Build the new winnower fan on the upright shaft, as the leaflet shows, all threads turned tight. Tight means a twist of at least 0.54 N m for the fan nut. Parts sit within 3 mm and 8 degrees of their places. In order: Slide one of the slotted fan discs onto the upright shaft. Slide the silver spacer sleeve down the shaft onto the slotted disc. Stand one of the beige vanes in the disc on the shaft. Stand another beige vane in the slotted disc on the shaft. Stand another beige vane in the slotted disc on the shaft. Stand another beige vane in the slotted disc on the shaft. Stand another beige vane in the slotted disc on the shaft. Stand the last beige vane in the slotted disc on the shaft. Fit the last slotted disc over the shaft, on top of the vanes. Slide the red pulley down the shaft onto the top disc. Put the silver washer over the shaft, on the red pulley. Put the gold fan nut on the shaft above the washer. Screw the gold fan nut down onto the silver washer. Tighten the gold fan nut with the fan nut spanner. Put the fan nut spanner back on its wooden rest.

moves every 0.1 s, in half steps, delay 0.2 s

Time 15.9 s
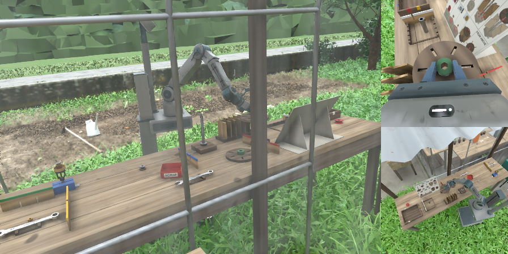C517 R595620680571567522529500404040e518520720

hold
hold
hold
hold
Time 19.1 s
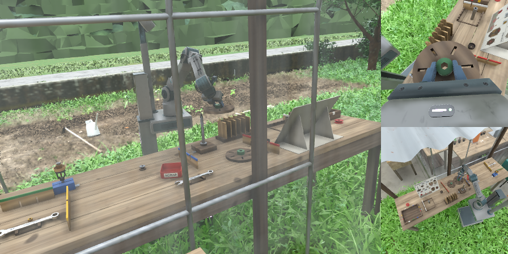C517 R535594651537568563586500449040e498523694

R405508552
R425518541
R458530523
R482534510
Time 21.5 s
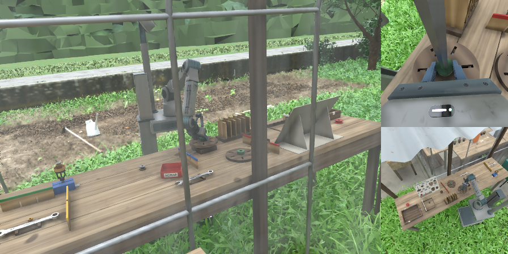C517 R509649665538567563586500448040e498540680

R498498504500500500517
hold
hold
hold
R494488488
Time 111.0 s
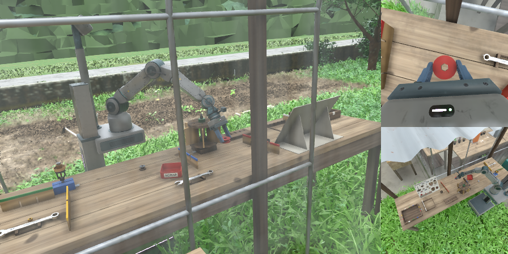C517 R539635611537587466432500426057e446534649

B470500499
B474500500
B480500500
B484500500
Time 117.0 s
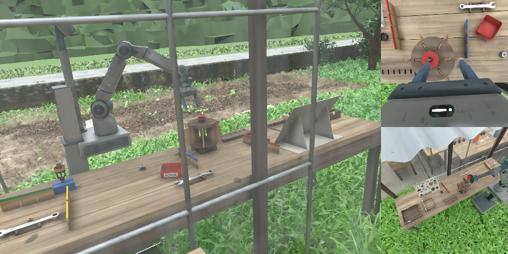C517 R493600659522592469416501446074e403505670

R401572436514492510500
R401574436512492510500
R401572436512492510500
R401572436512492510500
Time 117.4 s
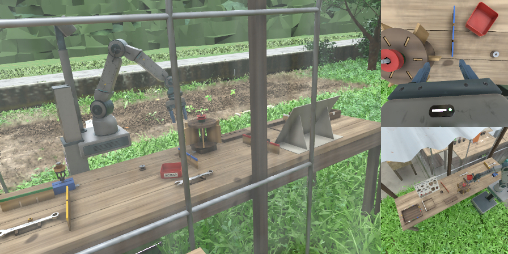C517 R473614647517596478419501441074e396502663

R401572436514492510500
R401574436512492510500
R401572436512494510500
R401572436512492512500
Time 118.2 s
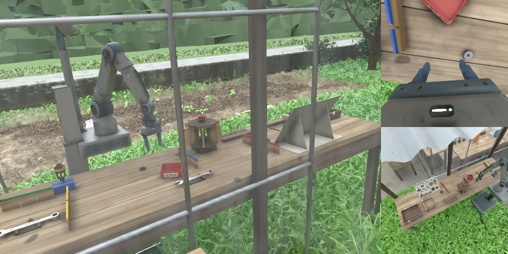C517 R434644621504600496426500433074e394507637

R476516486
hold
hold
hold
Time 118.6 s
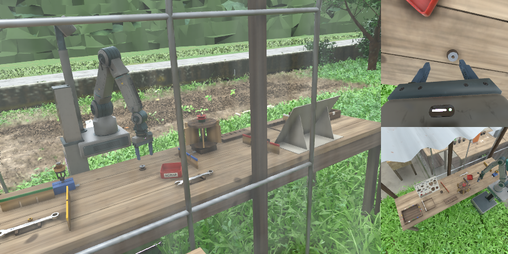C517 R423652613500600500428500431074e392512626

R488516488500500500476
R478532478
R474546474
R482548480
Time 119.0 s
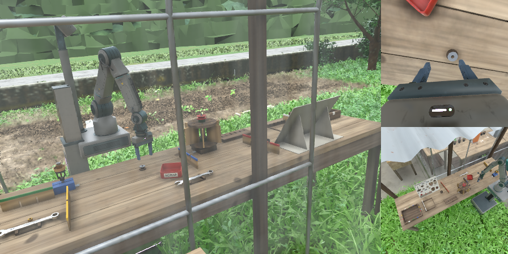C517 R423652613500600500428500430057e393512626

R488542490
R496530498
R500516500
hold
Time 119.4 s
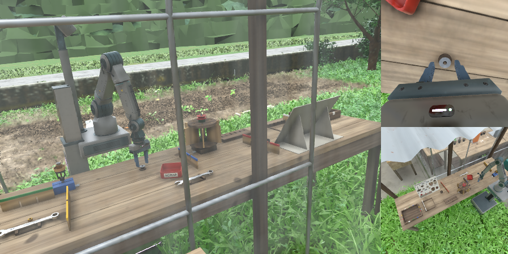C517 R419662609500600500428500431050e397519620

hold
hold
R500498500500502500460
R500500500500502500460
R500500500500500500460
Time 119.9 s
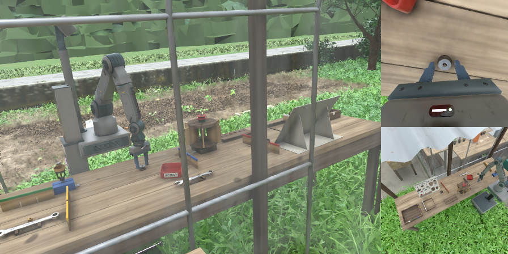C517 R419664609500600500428500430050e399520619

R500500500500500500490
R500500500500500500490
R500500500500500500490
hold
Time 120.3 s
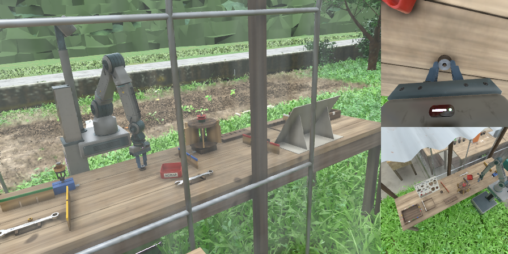C517 R419664609500600500428500431030e398520619

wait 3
R500474500e474480504
R504446502e452462515
R520418512e443446535
R542410529e455446549
R573416547e479456556
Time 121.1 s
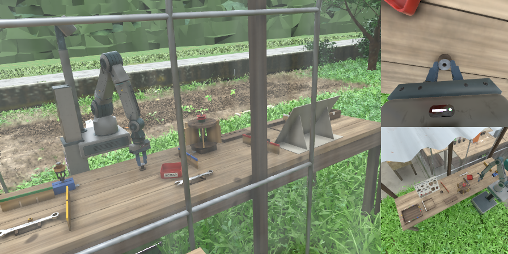C517 R419659609500600500428500431030e394517620

R593430560
R603440568
R605442568
R603442568
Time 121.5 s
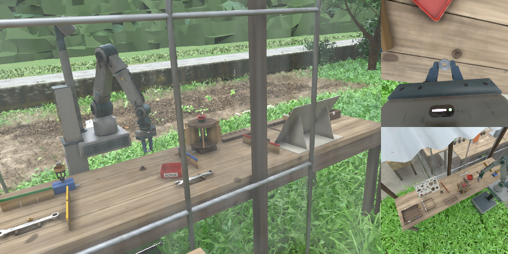C517 R429644615500600500428500431030e389508631

R605440568
R605440568
R605442568
R603442568500500500500
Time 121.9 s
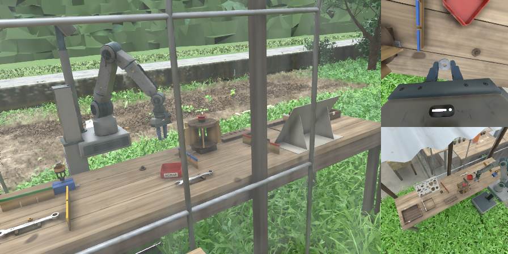C517 R452630631500600500428500431030e394507639

R605442568
R603442568
R605442568
R605442568
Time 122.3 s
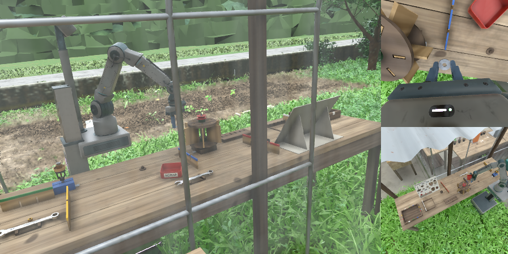C517 R473618645500600500428500431030e402509645

R601442566
R585452555
R565462543
R538478525
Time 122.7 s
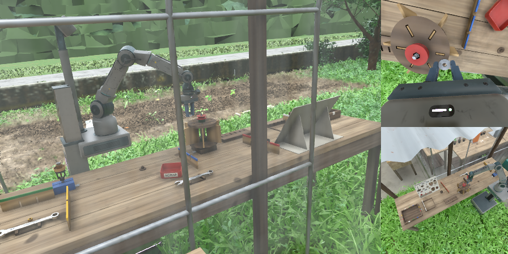C517 R493606659499600500428500431030e413514650

hold
hold
hold
hold
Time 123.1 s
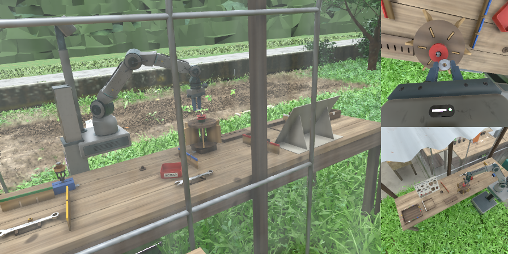C517 R502601665500600500428500431030e418519653

R516506500
R532514501500500498500
R534524501
R524526500
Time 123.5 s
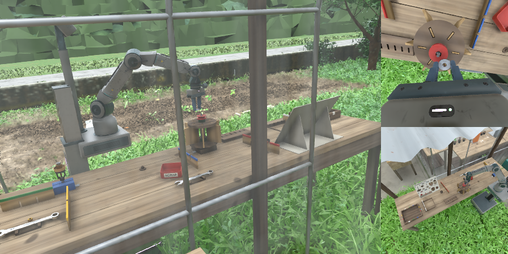C517 R503601665500600500428500431030e419519653

R510516498
hold
hold
hold
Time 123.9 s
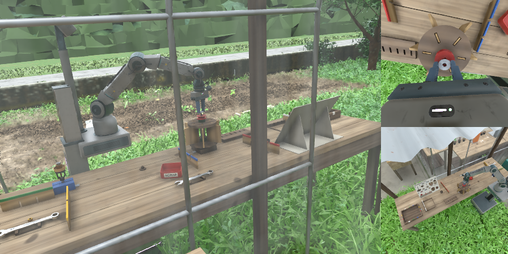C517 R508606665501600501428501431030e424524653

R498506500
R498512500
R498516500502500502500
R500514500
R500514500
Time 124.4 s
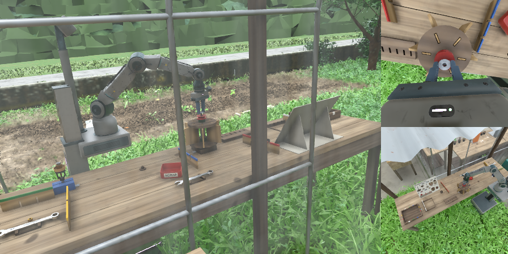C517 R508607665501600501428501431030e424524653

R500514500
R500510500
hold
hold
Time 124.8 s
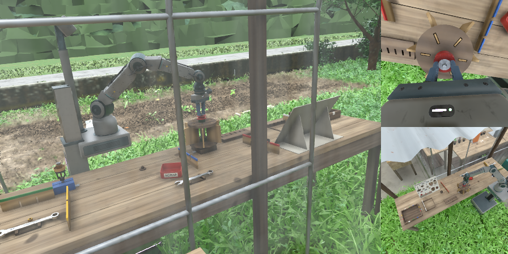C517 R508610665500600501428501431030e425525652

hold
R500500500500500500518
hold
hold
hold
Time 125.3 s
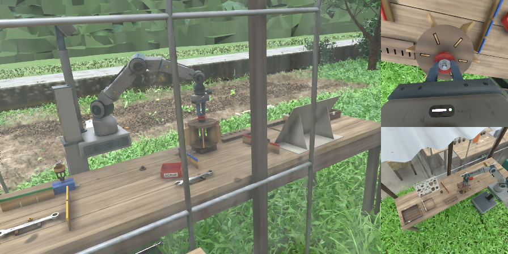C517 R508610664500600501428501431031e425525652

R500482500
R500452500500502500500
R486432488500516500500
R461436467500536500500
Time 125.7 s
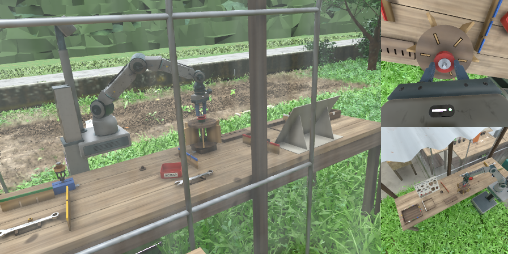C517 R508608664500600501428501431048e425525652

R431462441500550500500
R407494422500554500500
R393518414500554500500
R390528410500554502500
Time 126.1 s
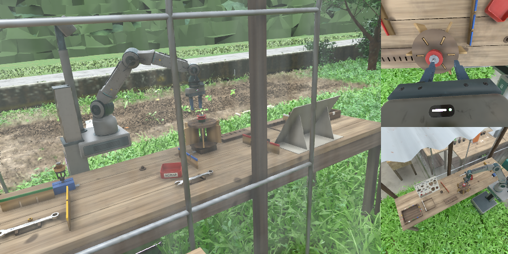C517 R499598657500600501413501451048e416517652

R390528410500554502500
R392528410500554502500
R392526410500554500500
R392526410500554500500
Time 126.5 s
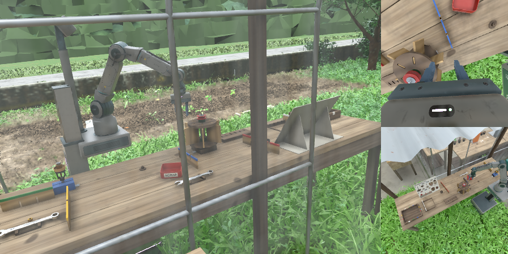C517 R477604639501600501401501486048e401507649

R392528412500554502500
R392528412500554502500
R392528410498554502500
R390528410498552502500
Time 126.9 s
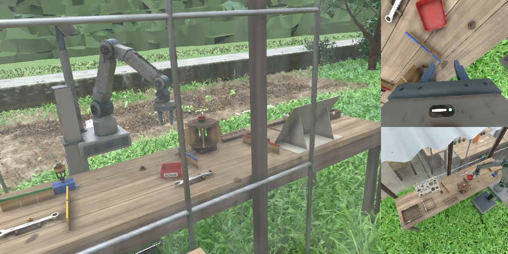C517 R456609621501600501403501524048e389502648

R390528410500552502500
R392528410500554502500
R392528410500554500500
R392530412500554502500
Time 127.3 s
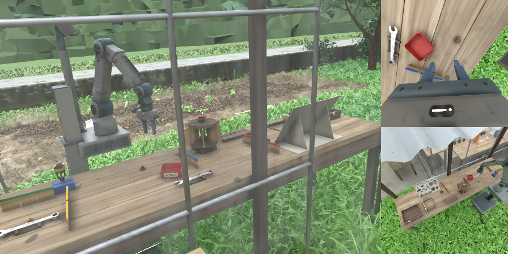C517 R434615603501600501418500557048e383500645

R392528410498554502500e479510456
R392528410498554502500
R392528410498552500500
R392528412500552500500
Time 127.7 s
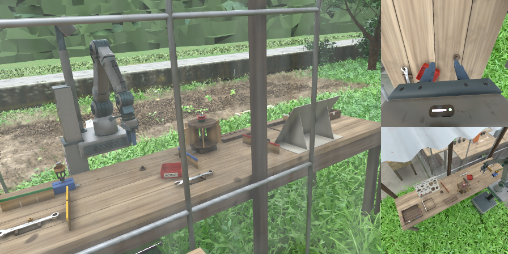C517 R413621584500600501445500584048e379501638

R392528412500554502500
R392530410500554502500
R392530410498554502500
R392528410498554500500
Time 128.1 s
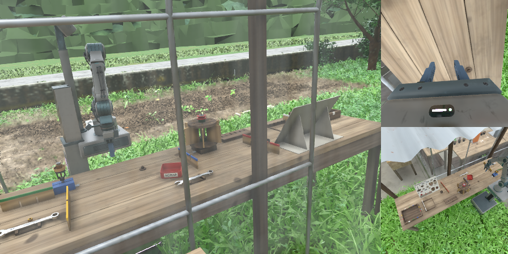C517 R391627566500600501480499598048e375505627

R392528412500554500500
R392528412500552500500
R392530410500552502500
R392530410498554502500
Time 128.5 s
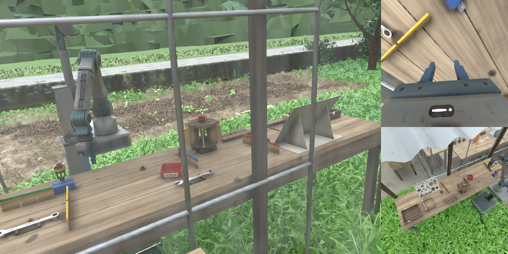C517 R369632548501600501517499599048e370513614

R392530412498554502500
R392528412498554500500
R392528410498554500500
R392530410500554500500
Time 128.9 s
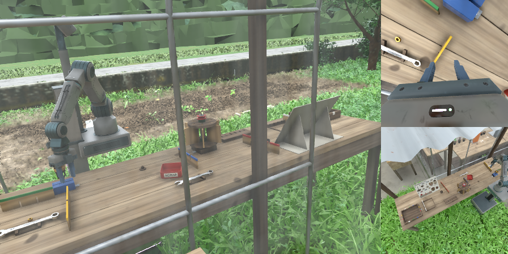C517 R348638530500600500551500586048e364525600

R392532412500554502500
R394534412498554502500
R411542426498550502500
R443558451498544500500
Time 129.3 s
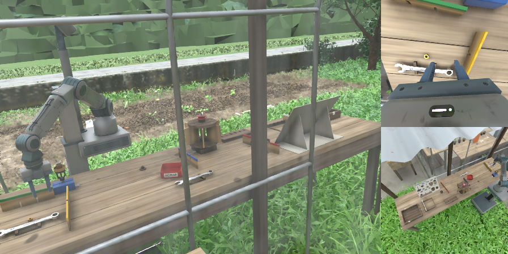C517 R329643514500600501576499564048e354543587

R474554476498532500500
R492530492
R498506498
hold
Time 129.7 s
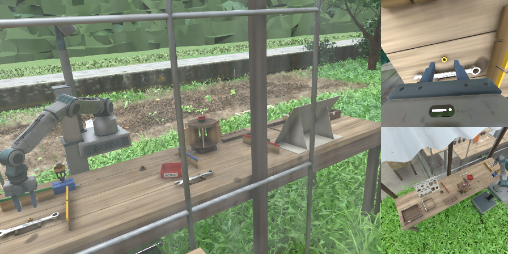C517 R316654503500600501593500537048e345563580

hold
R504518494500500500488
R504538490
R504552492
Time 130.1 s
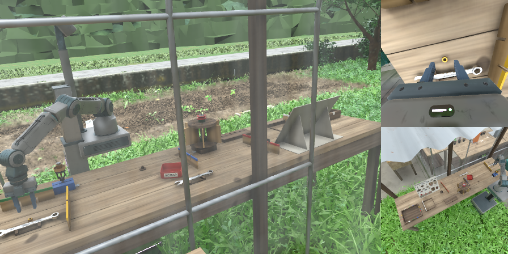C517 R316654503500600500593500537048e345564579

R502548496
R500540500
R500528500
R500516500
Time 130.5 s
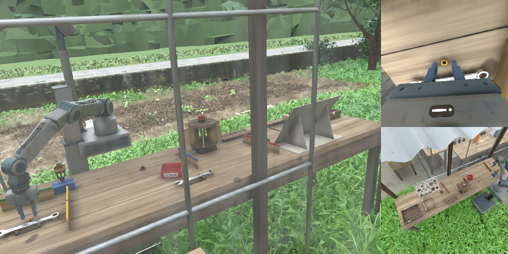C517 R316664502500600500593500537036e344571578

hold
hold
hold
R500500500500500500464
hold
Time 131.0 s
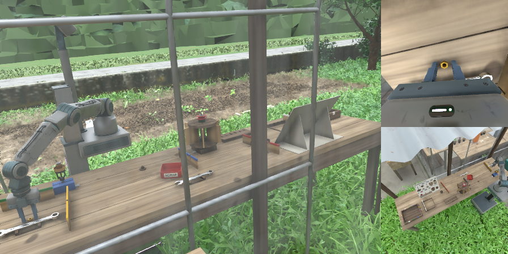C517 R316667502500600500593500537036e344573578

hold
hold
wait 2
R500466500500494500500
R504436504500484500500
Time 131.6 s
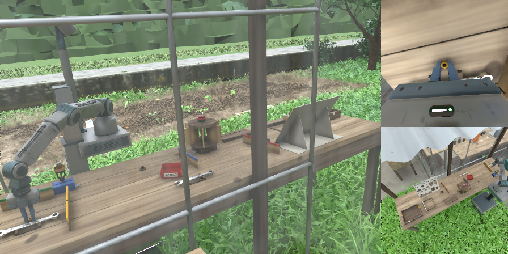C517 R316667502500600500593500537016e344573578

R534418527500462500500
R567430557500442500500
R595444578500432500500
R604458590502432500500
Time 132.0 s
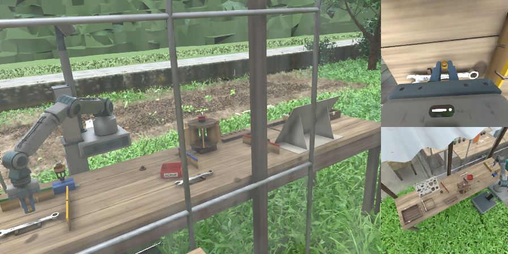C517 R320655505500600500585500552016e346564579

R608468592502432500500
R610468592502432500500
R610468592502432500500
R608468594502432500500
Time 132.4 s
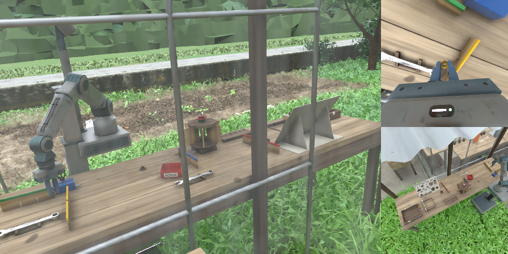C517 R341647522500600499552501585016e357539589

R608470592502432500500
R608468592502434500500
R608468590502434498500
R610468592500434498500
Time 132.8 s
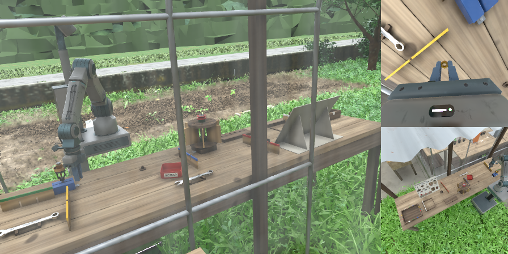C517 R359642539500600500513500599016e365523602

R610470592500432498500
R610470592500432500500
R608468590502432500500
R608468590502434500500
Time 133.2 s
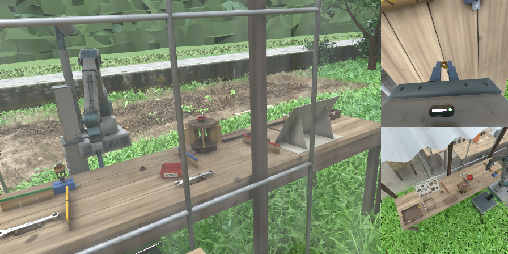C517 R384635560500600499461501592016e371512615

R608468590502434500500
R608470592500434500500
R608470592500432500500
R608470592502432498500
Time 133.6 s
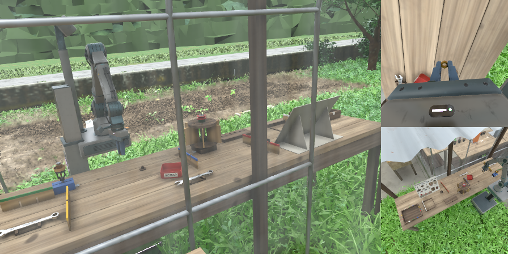C517 R405629578500600500424500565016e376505627

R608468590502434498500
R610468590502434498500
R610470590500432500500
R610470592500432500500
